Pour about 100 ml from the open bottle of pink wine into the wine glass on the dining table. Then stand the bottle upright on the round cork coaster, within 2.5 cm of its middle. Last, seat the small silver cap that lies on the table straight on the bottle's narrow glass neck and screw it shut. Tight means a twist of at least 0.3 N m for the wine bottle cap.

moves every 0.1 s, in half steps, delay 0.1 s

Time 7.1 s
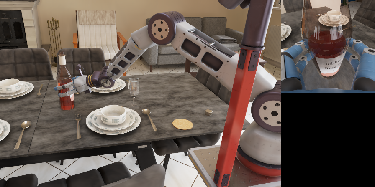C525 R407618518410535528530500596079t518450646i518545646m482545646r482455646e522534460

Rt500503500i500495500m500495500r500501500
Rt500503500i500495500m500495500
Rt500505500i500495500m500499500
Rt500505500i500495500
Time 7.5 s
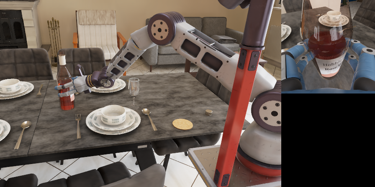C525 R407618518410535528530500595066t518457647i518539646m482541646r482455646e522534460

Rt500505500i500495500m500501500
Rt500505499i500493499m500492499r500508500
Rt500518497i500475494m500473495r500528496
Rt500530492i500459485m500457486r500544488
R500500500t500533490i500454481m500453482r500548484
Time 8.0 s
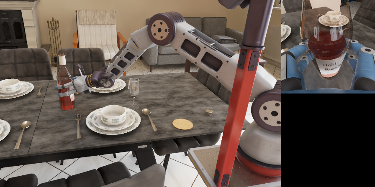C525 R407618518410535528530500596058t518461646i518535646m482539646r482458646e522534460

R500496500
R500490500t500531491m500453482
R502478501
R500460500
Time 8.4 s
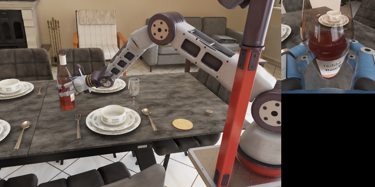C525 R407618518411535528530500595057t518462646i518535646m482539646r482459646e522534460

R500436500
R503422499
R509418499496498501500
R517420500491498501500
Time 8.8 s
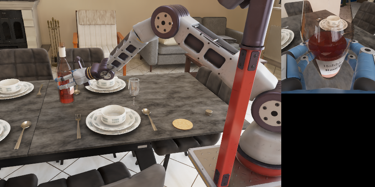C525 R407606518410535528530500596057t518463646i518535646m482539646r482459646e525528458

R532430501487496500500
R546436497483492500500
R559446496477490500500
R571458491472488501500
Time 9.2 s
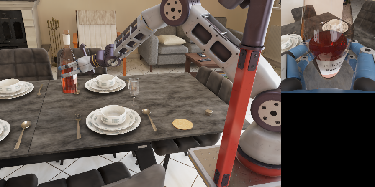C525 R416592517409537519525512596057t518463646i518535646m482539646r482459646e534515458

R581468488468486499500
R586476484466486501500
R588480479466486501500
R590486473466486501500
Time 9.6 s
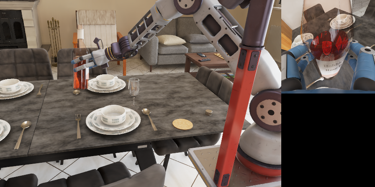C525 R432587514408539502516533593057t518463646i518536646m482539646r482459646e545507460

R593490472467486499500
R594496468467486499500
R594502463466486501500
R593506461468486501500
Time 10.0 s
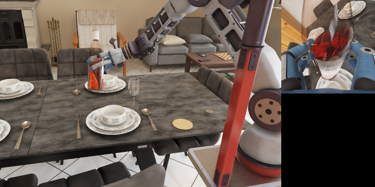C525 R449587508408538487509551586057t518463646i518536646m482539646r482459646e553503461

R593512459468486501500
R592514456468486499500
R590520456468486499500
R588524455468486499500
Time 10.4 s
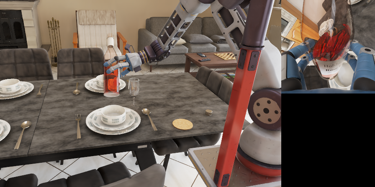C525 R467589499410533471502568573057t518463646i518536646m482539646r482460646e560500463

R587530453468488499500
R588534451470488500500
R586536450470488502500
R581540451470488502500
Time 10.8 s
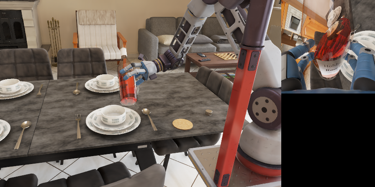C525 R485596489413526458496581558057t518463646i518536646m482539646r482460646e565501468

R571538455474488501500
R560536462479490499500
R546526472484492498500
R530518481487496500500
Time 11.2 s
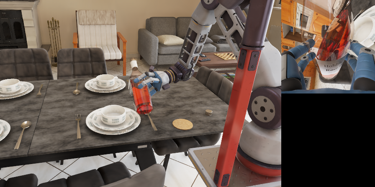C525 R499603481416518449492590544057t518463645i518536646m482539646r482460646e569506475

R517510489
hold
hold
R500496500498498499500
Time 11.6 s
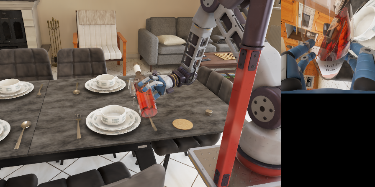C525 R502605479417516447491591540057t518463645i518536646m482539646r482460646e569509478

hold
hold
hold
hold
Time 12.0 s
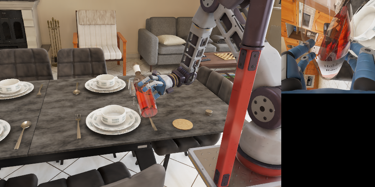C525 R502605479417515446491591540057t518463645i518536646m482539646r482460646e569509478

R501498498496500499500
R499500497494500498500
R499504496489502496500
R498506493484502496500
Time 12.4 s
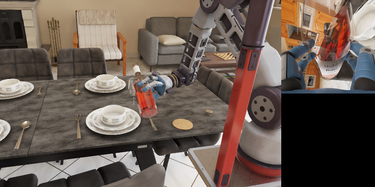C525 R502606478417514446492593536057t518463645i518536646m482539646r482460646e569510479

R498508493480502497500
R498506493480502497500
R500500494480502495500
R500496494482500496500
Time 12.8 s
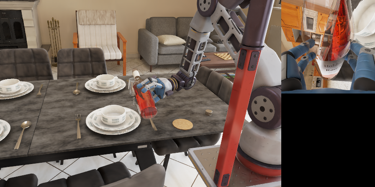C525 R501607477417509446495597524057t518463645i518536646m482539646r482460646e567513481

R501490498484500496500t500533490i500452480m500450481r500548483
R501488498487500495500
R501484498489500496500
R501486496489500496500
